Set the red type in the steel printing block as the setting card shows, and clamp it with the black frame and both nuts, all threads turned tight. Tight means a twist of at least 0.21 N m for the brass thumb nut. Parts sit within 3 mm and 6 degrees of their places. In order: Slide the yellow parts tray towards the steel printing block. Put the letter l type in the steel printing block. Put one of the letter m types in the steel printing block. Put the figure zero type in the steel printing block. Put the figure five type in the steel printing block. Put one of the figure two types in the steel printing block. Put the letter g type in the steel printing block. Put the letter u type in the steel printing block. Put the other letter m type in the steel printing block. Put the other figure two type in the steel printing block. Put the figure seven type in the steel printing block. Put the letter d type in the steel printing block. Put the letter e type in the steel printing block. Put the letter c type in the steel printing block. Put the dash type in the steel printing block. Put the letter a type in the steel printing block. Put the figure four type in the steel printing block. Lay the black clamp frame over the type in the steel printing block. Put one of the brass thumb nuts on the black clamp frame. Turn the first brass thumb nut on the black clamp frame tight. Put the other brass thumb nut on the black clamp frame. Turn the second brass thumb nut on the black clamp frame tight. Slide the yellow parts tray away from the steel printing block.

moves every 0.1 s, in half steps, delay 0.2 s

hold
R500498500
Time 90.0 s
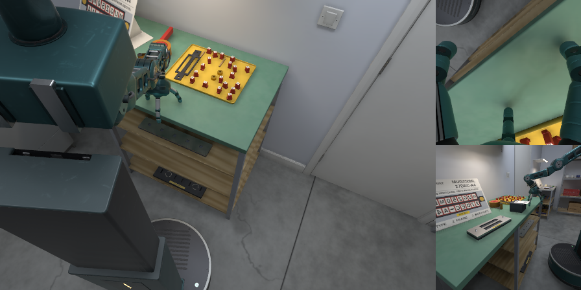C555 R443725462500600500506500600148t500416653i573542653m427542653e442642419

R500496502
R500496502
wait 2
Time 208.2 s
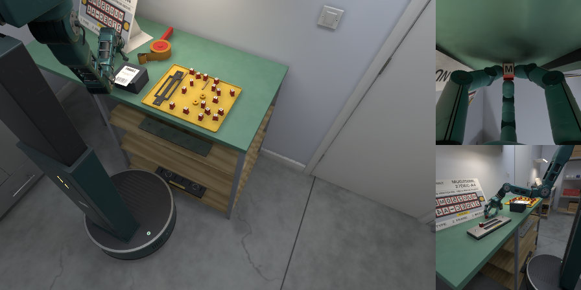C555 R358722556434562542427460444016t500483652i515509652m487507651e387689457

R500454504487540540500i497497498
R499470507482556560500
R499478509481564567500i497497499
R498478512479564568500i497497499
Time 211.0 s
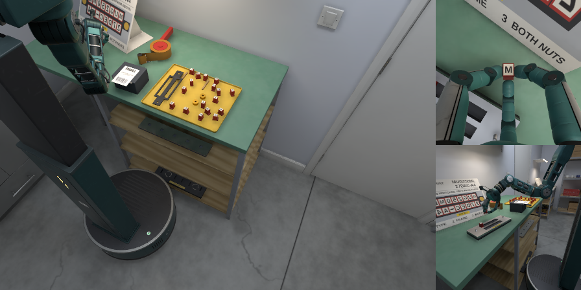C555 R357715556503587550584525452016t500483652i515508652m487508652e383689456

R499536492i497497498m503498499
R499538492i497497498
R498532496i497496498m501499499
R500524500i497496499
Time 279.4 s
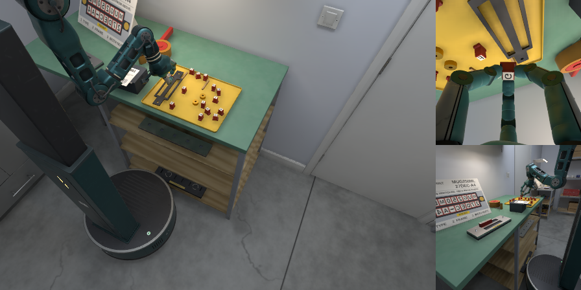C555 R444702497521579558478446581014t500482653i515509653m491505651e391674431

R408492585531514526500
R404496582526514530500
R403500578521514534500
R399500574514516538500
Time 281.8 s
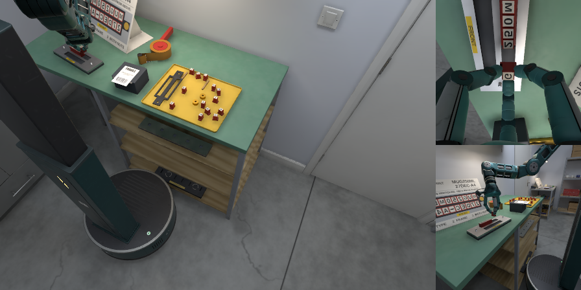C555 R340710540500600500590500543014t500482653i515509653m491505651e373651484

R501500502
hold
R500500500
hold
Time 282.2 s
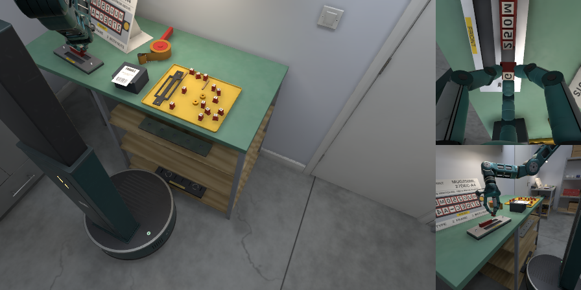C555 R340710540500600500590500543014t500482653i515509653m491505651e373651484

hold
R488506507
R479514513500498500500
R485522511
R495528504
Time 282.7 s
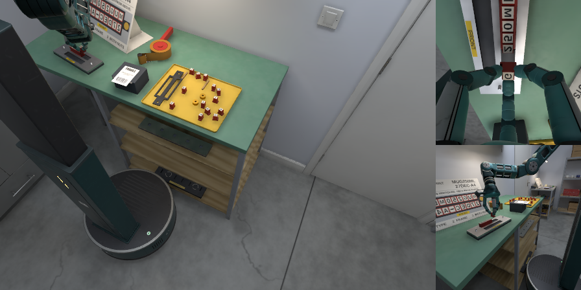C555 R338712541500600500590500543014t500482653i515509653m491505651e372649486

R500528500
R502524499
R500518500
R500514500
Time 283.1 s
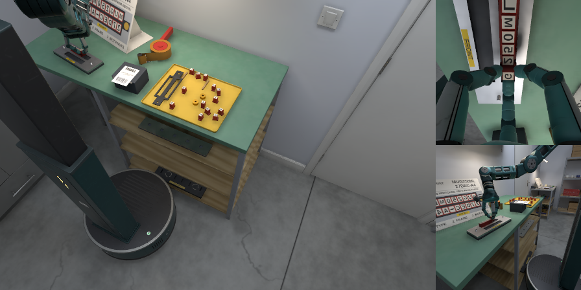C555 R337718542500600500590500544014t500482653i515509653m491505651e371647488

R496508502
R497504503
R497500503
R498500501
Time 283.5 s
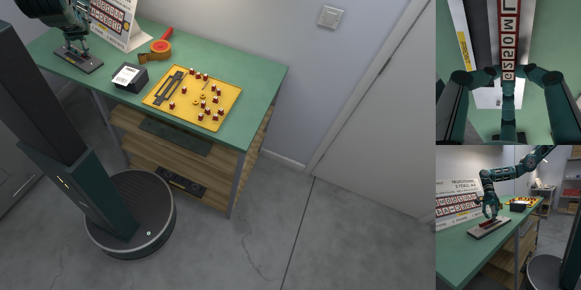C555 R337720542501600499590500544014t500482653i515509653m491505651e370646489

hold
hold
Rt500503499i497498499
R497500499t500499500i499500500
Ri501500500m499501500
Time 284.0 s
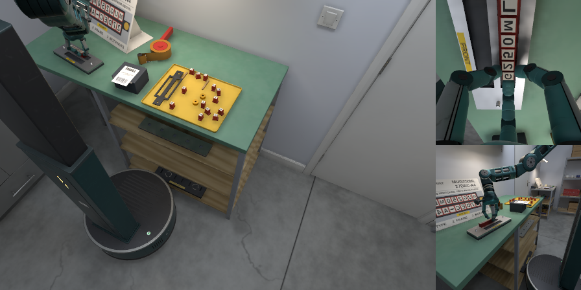C555 R336720542500600500590500544014t500482653i515509653m491505651e370645489

Rt500498500i501501500m498501500
Rt500498500i502501500m497502500
Rt500497499i503501499m497502500
hold
Rt500499500
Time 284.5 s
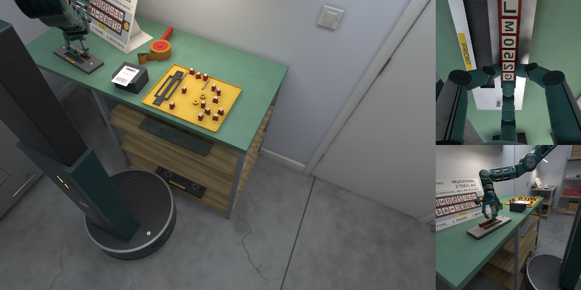C555 R336720542500600500590500544020t500479653i517510653m488507651e370646489

Rt500501500m496502501
R501498497i499500500
Rm496502501
hold
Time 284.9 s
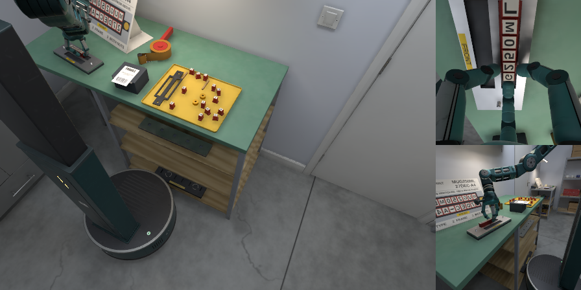C555 R336720542500600500590500544024t500479652i518511652m484509652e370646488

R502500499
hold
R502492499t500498500i502501500m498501500
R500478500
R508462499498504501500
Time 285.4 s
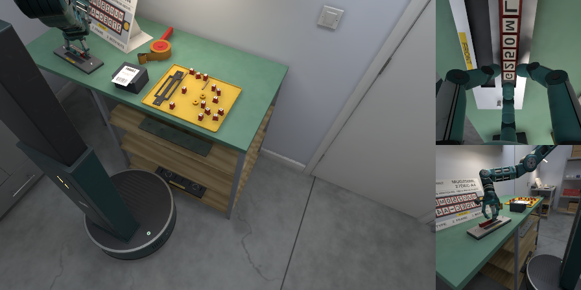C555 R336720542500600500590500544025t500479652i518510652m483510652e370647488

R524446496496512502500
R555446496494526501500
R594462491488538498500
R617480485487544495500
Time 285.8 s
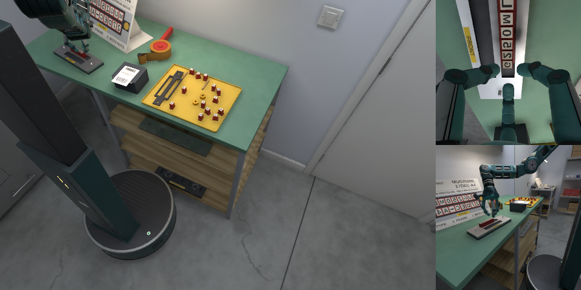C555 R342709541500600498594501534029t500477652i520512652m481511652e375651485

R625490482486544493500
R626494479488544492500
R622498476490544491500
R621500472490546491500
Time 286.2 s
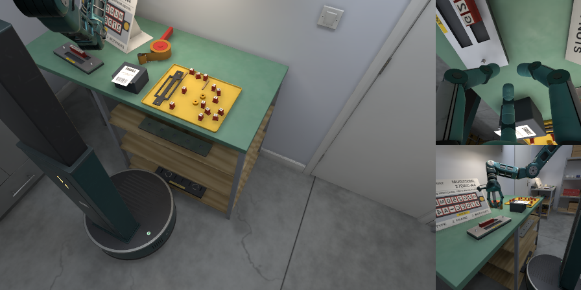C555 R365706538501599489600500506029t500477652i520512652m481511652e387657479

R619500469490546491500
R620500464491548489500
R618502461491550489500
R616502457492550491500
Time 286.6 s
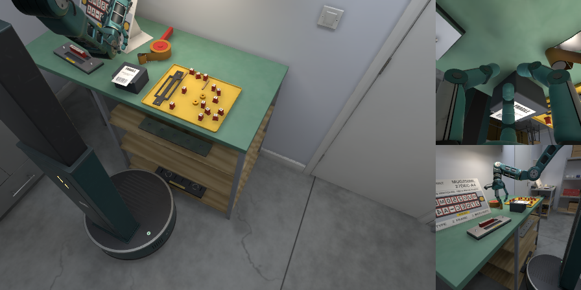C555 R392706531501598481595493471029t500477652i520512652m481511652e398661472

R615502453492550491500
R613502448492552491500
R611500444492554491500
R609500440493556490500
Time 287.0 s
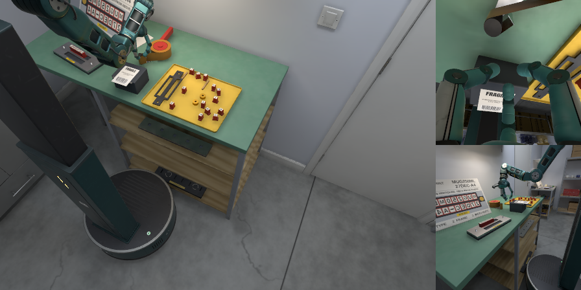C555 R418706521499597475576485437029t500477652i520512652m481511652e407663465

R608500437493556490500
R605500431495556489500
R602498428495556489500
R599496425497558488500
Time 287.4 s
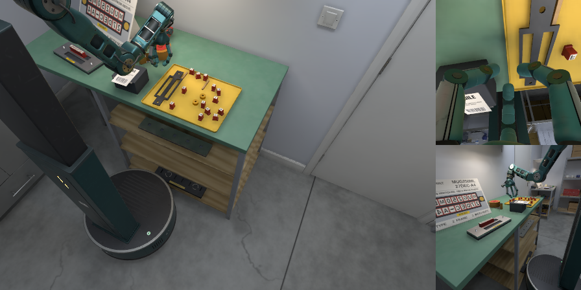C555 R445706505493596472537476410029t500477652i520512652m481511652e414665457

R597496422498558486500
R596496418498558486500
R593494417499560487500
R590492414501560487500
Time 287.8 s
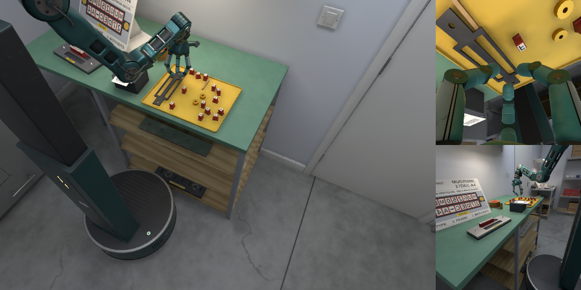C555 R464705490489596474497474404029t500477652i520512652m481511652e420665450

R587492409504560483500
R582494406505562481500
R579494404507564480500
R574498403509568481500
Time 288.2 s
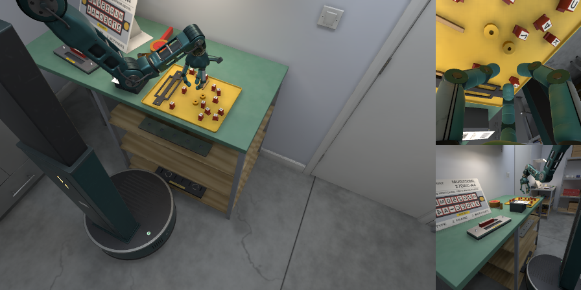C555 R484704471488598482451479415029t500477652i520512652m481511652e424665441

R570508403515572479500
R551522422514562481500
R528536453511540489500
R510532483506518493500
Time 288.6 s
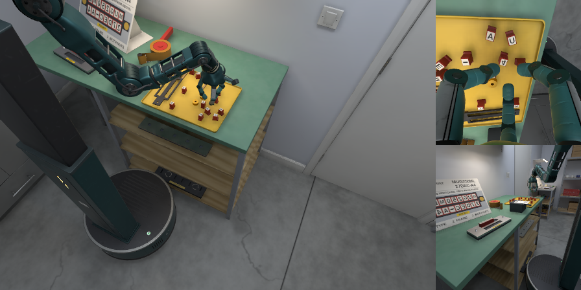C555 R500705450496600496413495451029t500477652i520512652m481511652e424666433

R502518499503506497500
R501504502
R501500502499500498500
hold
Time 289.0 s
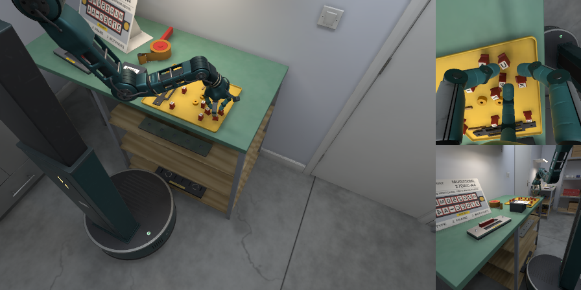C555 R502710446500600501407500463029t500477652i520512652m481511652e422667432

hold
hold
hold
hold
